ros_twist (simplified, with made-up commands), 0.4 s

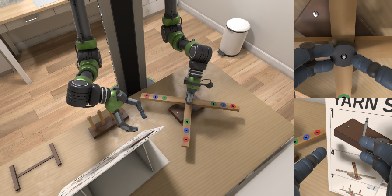R 663 -139 232, 64 51 -57, 62 -79 0, 47, tips 0 -33 146, 12 31 146, -12 32 147. L 545 150 89, 1 -4 -100, 81 -58 3, 22, tips 0 20 129, 12 -20 131, -12 -19 130. Base. Camera 1039 -211 874, -58 17 -80, 33 94 -4

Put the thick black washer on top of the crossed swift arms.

right_twist: {linear: {x: 0.000, y: 0.000, z: 0.000}, angular: {x: 0.00, y: 0.00, z: 0.00}}
right_gripper: {position: 0.047}
right_thumb: {thumb_x: 0.000, thumb_y: 0.000, thumb_z: 0.000}
right_index: {index_x: 0.000, index_y: 0.000, index_z: 0.000}
right_middle: {middle_x: 0.000, middle_y: 0.000, middle_z: 0.000}
left_twist: {linear: {x: 0.001, y: 0.000, z: -0.011}, angular: {x: 0.00, y: 0.00, z: 0.00}}
left_gripper: {position: 0.025}
left_thumb: {thumb_x: 0.000, thumb_y: 0.019, thumb_z: 0.007}
left_index: {index_x: 0.000, index_y: -0.014, index_z: 0.004}
left_middle: {middle_x: 0.000, middle_y: -0.014, middle_z: 0.005}
cmd_vel: {linear: {x: 0.000, y: 0.000}, angular: {z: 0.000}}
